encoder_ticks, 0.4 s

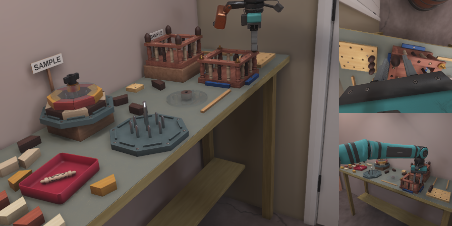R joints 9 8 90 0 82 -48, 730 -101 970, 0 0 -100, -63 77 0, 38. Camera -127 950 1324, 73 -55 -41, -63 -77 -9
2146,2135,3070,2048,2986,1503,38

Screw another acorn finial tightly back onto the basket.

2161,2161,2993,2048,3037,1540,38
